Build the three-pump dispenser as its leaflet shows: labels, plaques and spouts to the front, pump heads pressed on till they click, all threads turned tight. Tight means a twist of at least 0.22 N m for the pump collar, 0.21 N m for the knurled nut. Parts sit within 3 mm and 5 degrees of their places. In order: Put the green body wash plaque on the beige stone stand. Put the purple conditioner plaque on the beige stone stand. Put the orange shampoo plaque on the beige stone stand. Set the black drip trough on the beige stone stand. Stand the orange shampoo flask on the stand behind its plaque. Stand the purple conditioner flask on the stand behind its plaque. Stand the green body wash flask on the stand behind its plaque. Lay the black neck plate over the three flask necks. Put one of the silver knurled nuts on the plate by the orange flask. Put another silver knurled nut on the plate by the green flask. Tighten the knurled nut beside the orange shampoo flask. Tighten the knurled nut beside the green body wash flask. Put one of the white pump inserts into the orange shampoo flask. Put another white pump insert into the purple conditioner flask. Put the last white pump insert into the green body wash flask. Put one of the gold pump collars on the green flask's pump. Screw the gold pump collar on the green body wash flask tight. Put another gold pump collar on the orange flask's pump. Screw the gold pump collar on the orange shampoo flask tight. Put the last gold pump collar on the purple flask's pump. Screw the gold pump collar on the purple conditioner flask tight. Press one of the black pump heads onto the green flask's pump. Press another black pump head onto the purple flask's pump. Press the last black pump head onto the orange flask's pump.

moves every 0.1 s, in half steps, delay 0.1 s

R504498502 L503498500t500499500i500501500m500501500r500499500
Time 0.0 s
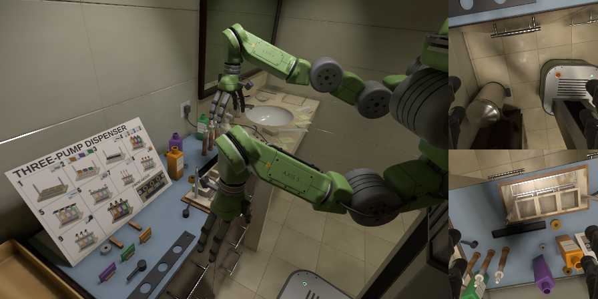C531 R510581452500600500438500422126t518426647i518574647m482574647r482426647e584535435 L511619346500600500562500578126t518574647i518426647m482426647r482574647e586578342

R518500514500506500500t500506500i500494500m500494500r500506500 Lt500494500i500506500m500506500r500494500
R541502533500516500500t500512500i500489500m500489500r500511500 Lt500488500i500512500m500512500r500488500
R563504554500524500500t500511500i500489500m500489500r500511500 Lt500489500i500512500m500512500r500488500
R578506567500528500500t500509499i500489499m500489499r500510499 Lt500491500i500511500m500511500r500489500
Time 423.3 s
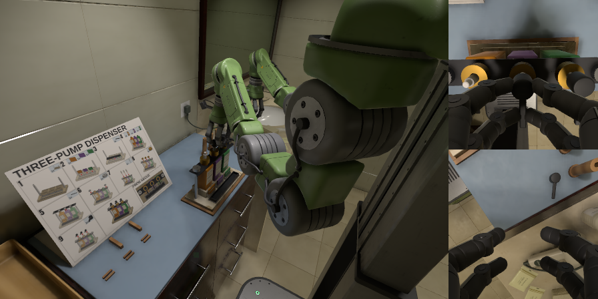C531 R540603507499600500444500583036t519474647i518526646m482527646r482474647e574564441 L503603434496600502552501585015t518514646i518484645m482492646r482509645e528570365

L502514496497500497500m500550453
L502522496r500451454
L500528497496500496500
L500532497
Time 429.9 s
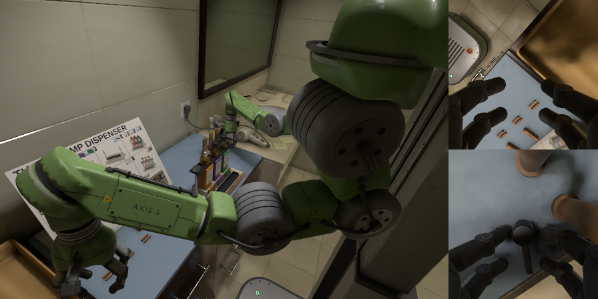C531 R516652514498600499461500592032t519477647i518525646m482525646r482476646e561587451 L449615311499600500402499478036t518526646i518473646m482475646r482526646e523574319

Rt500505500i500496500m500496500r500505500
Rt500505500i500496500m500496500r500505500
Rt500505500i500496500m500496500r500505500
Rt500503500i500499500m500496500r500505500
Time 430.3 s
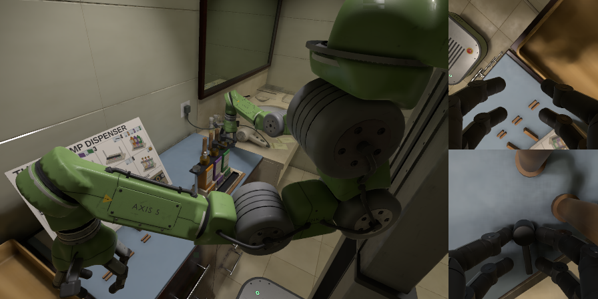C531 R516652514497600499461500592022t519482647i518520646m482521646r482481647e561587451 L449615311499600500402499478036t518526646i518473646m482475646r482526646e523574319

Rt500499500i500501500m500496500r500505500
Rm500496500r500505500
Rm500496500r500505500
Rm500496500r500505500
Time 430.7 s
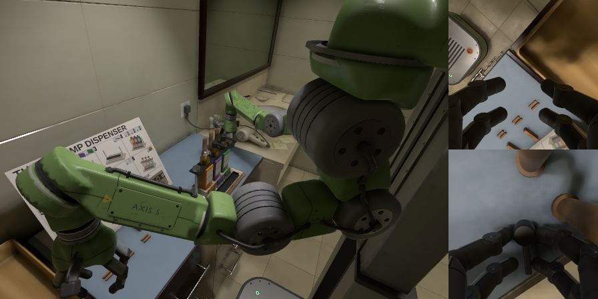C531 R516652514497600499461500592022t519483647i518521647m482516646r482487647e561587451 L449615311499600500402499478036t518526646i518473646m482475646r482526646e523574319

Rt500501500m500496500r500505500
Rm500495500r500505500
Rt500504499i500496499m500496499r500504498
Rt500510496i500487495m500487494r500513493
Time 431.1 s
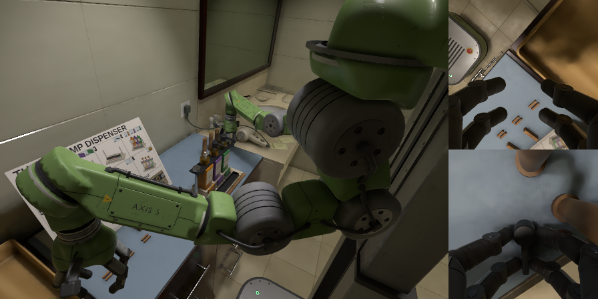C531 R516652514497600499461500592022t519483647i518521647m482513647r482491647e561587451 L449615311499600500402499478036t518526646i518473646m482475646r482526646e523574319

Rt500516493i500478491m500479489r500521488
Rt500517492i500476490m500476487r500524486
R501494499t500516493m500477488r500523487
R501470499
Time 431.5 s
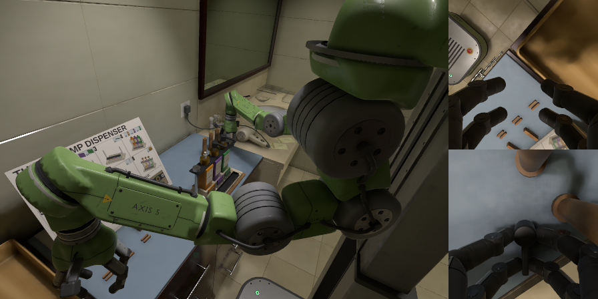C531 R516652514498600499461500592017t519485646i518519646m482511646r482493646e561587451 L449615311499600500402499478036t518526646i518473646m482475646r482526646e523574319

R501440499
R501416499
R501402499
R501394499
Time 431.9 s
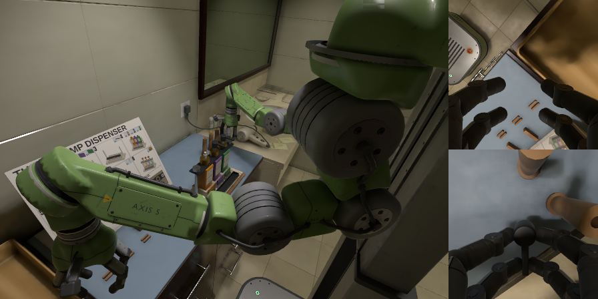C531 R516641514497600499461500592017t519485646i518519646m482511646r482493646e561584451 L449615311499600500402499478036t518526646i518473646m482475646r482526646e523574319

R501396499
R501396499e494436511 Le492520500
R501398499e491434514
R501408499
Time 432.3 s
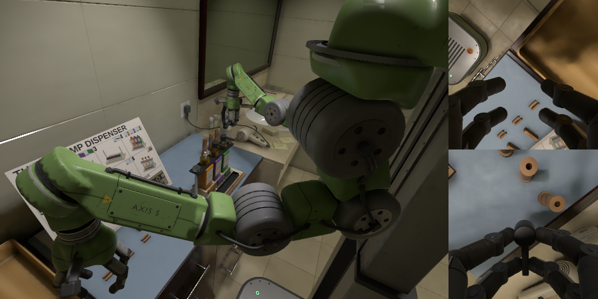C531 R516621514497600499461499592017t519485646i518519646m482511646r482493646e560574452 L449615311499600500402499478036t518526646i518473646m482475646r482526646e522576319

R501426499
R503458500
hold
Re500492497
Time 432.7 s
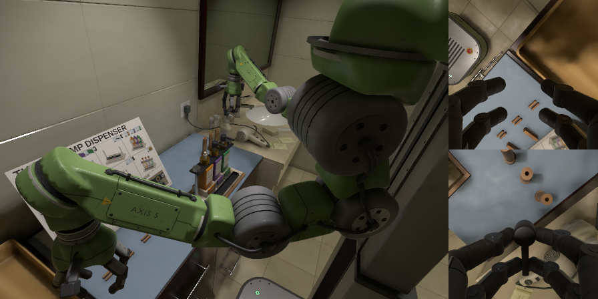C531 R516603514497600499461500592017t519485646i518519646m482511646r482493646e559564454 L449615311499600500402499478036t518526646i518473646m482475646r482526646e522576319

hold
hold
hold
B495494493
